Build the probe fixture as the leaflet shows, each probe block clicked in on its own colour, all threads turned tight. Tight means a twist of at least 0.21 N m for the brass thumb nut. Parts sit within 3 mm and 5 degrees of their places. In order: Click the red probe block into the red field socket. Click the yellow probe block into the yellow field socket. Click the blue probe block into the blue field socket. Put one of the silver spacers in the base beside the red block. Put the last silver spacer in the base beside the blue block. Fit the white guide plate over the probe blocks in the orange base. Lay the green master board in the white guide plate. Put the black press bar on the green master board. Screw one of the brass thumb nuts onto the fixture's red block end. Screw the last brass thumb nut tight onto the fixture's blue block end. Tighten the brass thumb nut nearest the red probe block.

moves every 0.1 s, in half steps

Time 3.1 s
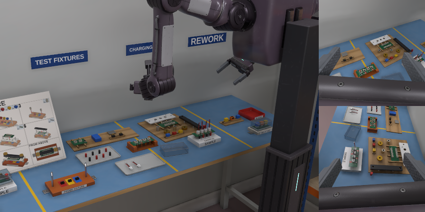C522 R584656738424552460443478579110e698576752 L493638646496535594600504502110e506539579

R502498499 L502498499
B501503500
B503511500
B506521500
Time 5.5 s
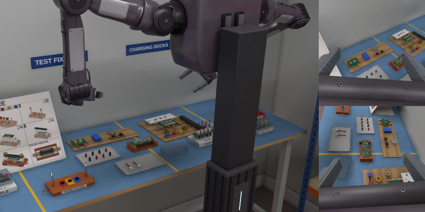C522 R537656710420552471454478586110e650576710 L434639632510535593599504488110e439539562

B497502440
B497501434
B497501429
B496501425
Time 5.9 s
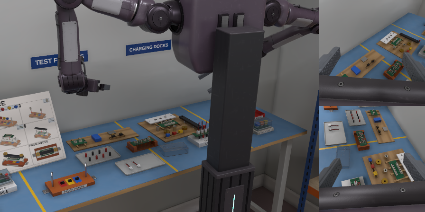C522 R557656711415552488473478594110e667576688 L440638656529535589595504468110e431539585

B496501423
B496501422
B496502422
B496502423
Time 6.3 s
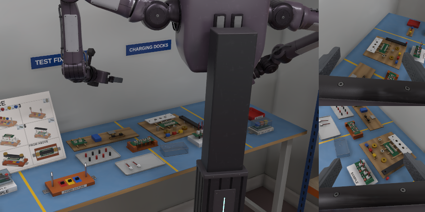C522 R580656706415552509497478597110e681575657 L453638681549535579584504446110e427539614

B496502425
B496501429
B497501434
B497501440
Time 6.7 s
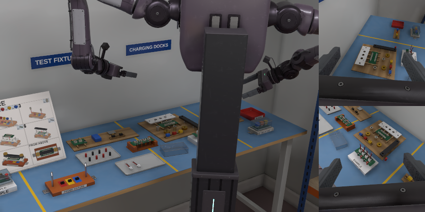C522 R599656697419552527518478596110e687576627 L470638700565535567570504429110e430539641

B497501448
B497501455
B498501464
B499500473
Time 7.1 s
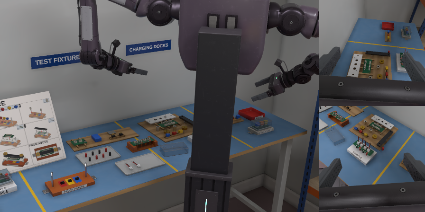C522 R609656689423552537530478593110e687576607 L481638709573535558561504421110e435539658

B499500482
hold
hold
hold
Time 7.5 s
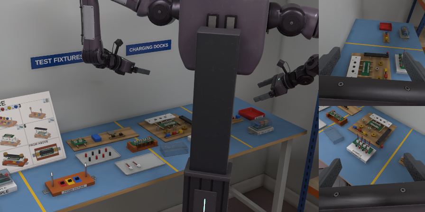C522 R611656688424552539532478592110e687576603 L483638711575535556559504419110e436539661

hold
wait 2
L501500498
L500508500498498501500
L499522504494494502500
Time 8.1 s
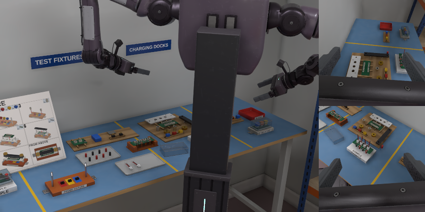C522 R610656688424552539532478592110e687576603 L483639711574536557560504420110e436540661

L500542508490490503500e489526491
L503562510487486504500e485536485
L507578510481484505500e486546487
L515594510475482507500e487556491
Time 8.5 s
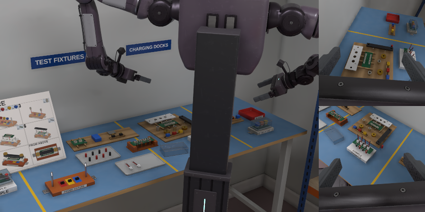C522 R610656688424552539532478592110e687576603 L484653713568544559567497426110e433548659

L526606509472484510500e490566493
L538614504471488514500e494572500
L551612498469492517500
L561608495468496519500
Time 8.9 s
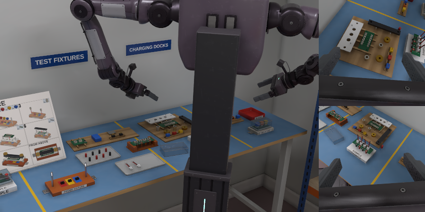C522 R610656688424552539532478592110e687575603 L492678715557562554575488435110e432564659

L568602489469502521500e514582521
L571588488472510525500e521574531
L573572488477516527500e528568540
L565558488481518528500e533560543
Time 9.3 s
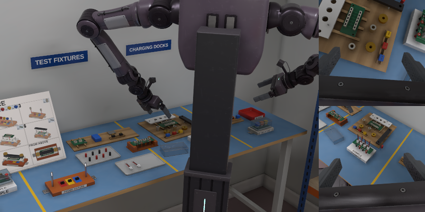C522 R610656688424552539532478592110e687576603 L508698713547581536573488433110e436581665

L557542490485520529500
L546528493489520528500
L539516497492520525500
L527508501495518520500
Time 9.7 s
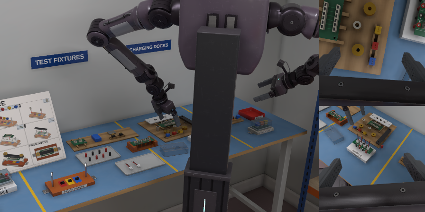C522 R611656688424552539532478592110e687575603 L519705712533592522563496423110e444591673

L519504503498514515500e525516530
L511502503499508511500
L504500501499504504500
hold
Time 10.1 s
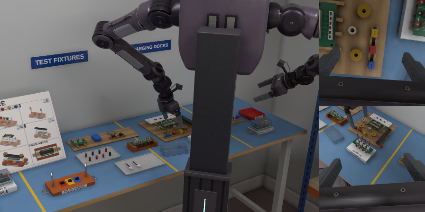C522 R611656688424552539532478592110e687575603 L522706713527595519558500418110e447593678

L499498496500500500500
hold
hold
hold
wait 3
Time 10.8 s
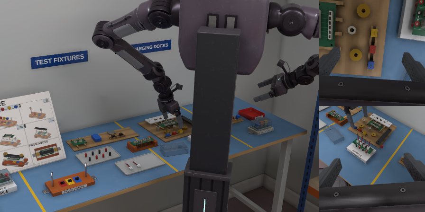C522 R611656688424552539532478592110e687575603 L522706713527595519558500418110e447593678

L499508498500500500460
L501518498500502500460
L503522497500502500460
L504520499
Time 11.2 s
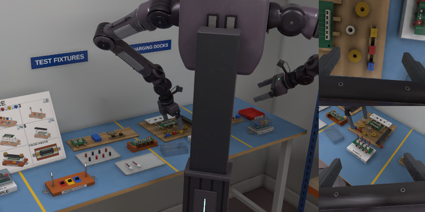C522 R611656688424552539532478592110e687575603 L523709713527595518557500418109e449595678

L502520499
L501522498502502499460
L501526498502502499460
L501528498500500500460
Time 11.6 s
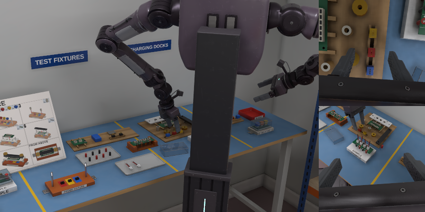C522 R611656688424552539532478592110e687575603 L523715713527594519556500417051e451598679

L500528500500500500472
L499524498
L499512498
L499502498
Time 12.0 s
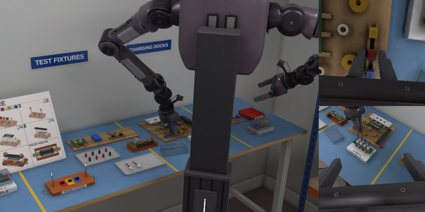C522 R611656688424552539532478592110e687575603 L524720713527594518556500417023e453601679

L498500499
hold
L499500498500500500484
hold
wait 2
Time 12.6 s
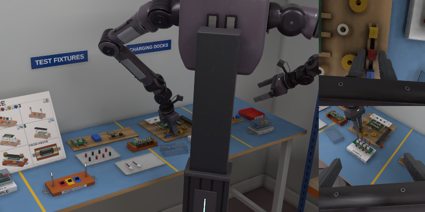C522 R611656688424552539532478592110e687575603 L523720713527594518556500417019e453601679

hold
hold
L499494498
L499478498
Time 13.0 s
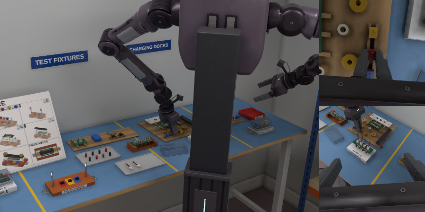C522 R611656688424552539532478592110e687575603 L523719713527595518556500417013e453601679

L498456499500496500500
L495432497500484500500
L487418491500470500500
L472428475500452500500
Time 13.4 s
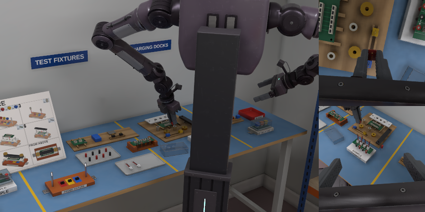C522 R611656688424552539532478592110e687575603 L521704712523594523569500428013e447594677

L453448457500436500500
L435468437500434500500
L423480426500436500500
L420490421500440500500
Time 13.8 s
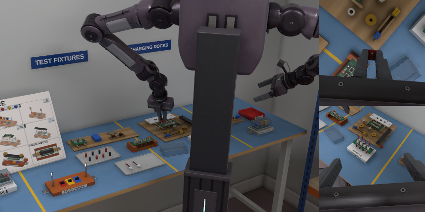C522 R611656688424552539532478592110e687575603 L507697698510595531595500470013e438584668

L418498421500444500500
L418502421502442499500
L417502419502438501500
L419500419501436502500
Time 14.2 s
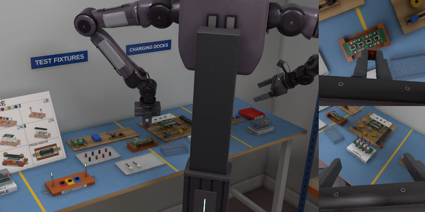C522 R610656688424552539532478592110e687576603 L488697680495594532599500516013e434577661

L419500419500436500500
L418500417500436500500
L418502417500436500500
L420502416500438500500
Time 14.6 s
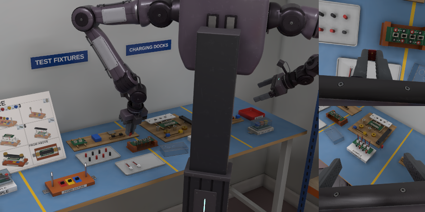C522 R610656688424552539532478592110e687576603 L470697662480595526579500561013e432573658

L420500416501438502500
L420500416501436502500
L422502416500436500500
L422500414500436500500
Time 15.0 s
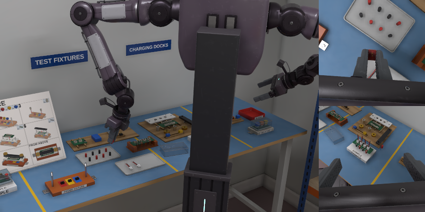C522 R610656688424552539532478592110e687576603 L453698644470594514541500591013e432569656

L424500413500436500500
L424500413500436500500
L422500414500434500500
L424500413500434500500
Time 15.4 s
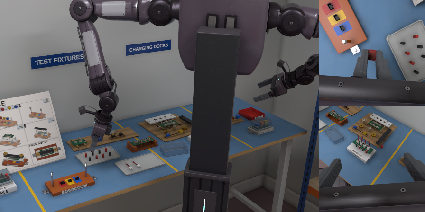C522 R610656688424552539532478592110e687576603 L435698625467594498493499600013e431565656

L426500415500436500500
L426500415500442500500
L427502417499448498500
L430506422500462500500
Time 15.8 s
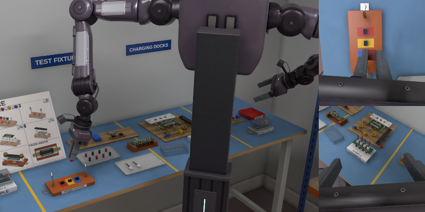C522 R610656688424552539532478592110e687576603 L419698606471594485453500588013e431566655

L439516430500478500500
L462536455500490500500
L487554483e508558492
L499558496e512556497
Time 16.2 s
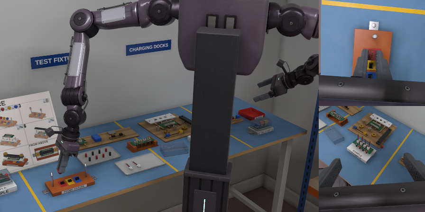C522 R610656688424552539532478592110e687576603 L412708598473595483446500584013e432577653

L503550503
L502528499
hold
hold
hold
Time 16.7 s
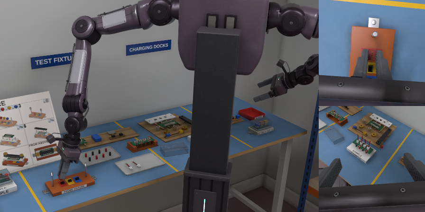C522 R610656688424552539532478592110e687576603 L412713599472595483446500584013e434583652

L502508501
L505516503
L507520502
L504518501
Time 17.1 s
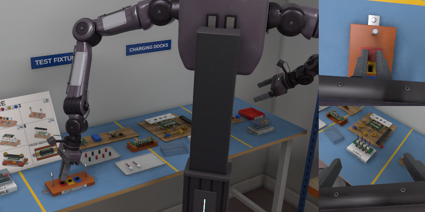C522 R610656688424552539532478592110e687576603 L412716599472594483447500585013e434586651

L502518499
L504526499
L502526499
hold
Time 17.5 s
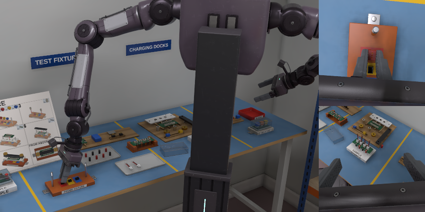C522 R611656688424552539532478592110e687576603 L412717599471594483447499585013e435588651

hold
L502510499
L499504498
L499500498
L499496498
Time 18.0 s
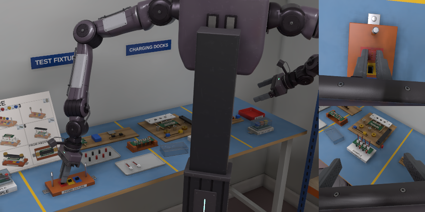C522 R610656688424552539532478592110e687576603 L412717599472594483447499585013e435587651

hold
hold
hold
L501496498501500502511
hold
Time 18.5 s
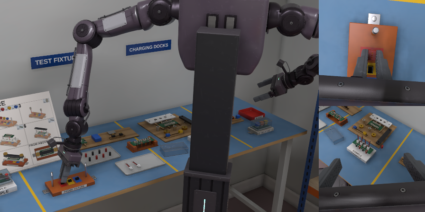C522 R610656688424552539532478592110e687576603 L412717599472595483447499584013e435587651

hold
hold
hold
L502498499
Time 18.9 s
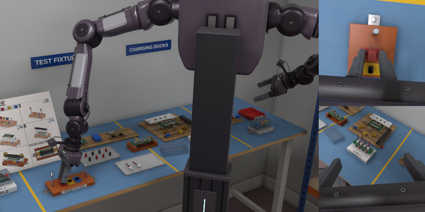C522 R610656688424552539532478592110e687576603 L412717599472594483447499585024e435587651

L500488500
L500468500
L502444499500500500504
L505420503
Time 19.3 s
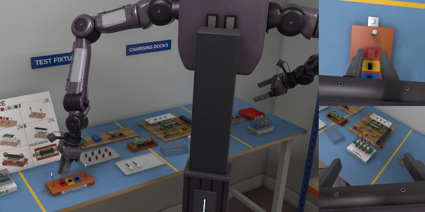C522 R610656688424552539532478592110e687576603 L412710599472594483447499585028e433580652

L522424521500504500500
L551454550500514500500
L570482572500528500500
L574496577500546500500
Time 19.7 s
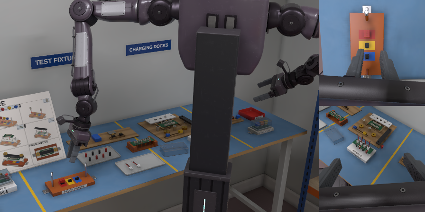C522 R610656688424552539532478592110e687576603 L422698609470594486457499590028e431566655

L572500577500558500500
L572502579500562500500
L574502579500566500500
L576502578500566500500
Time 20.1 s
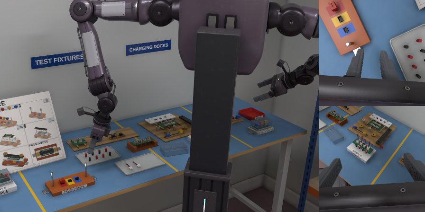C522 R610656688424552539532478592110e687576603 L438699627466594501502500600028e431567656

L576500578500566500500
L575500581500566500500
L574500579502560499500
L576500576502554499500
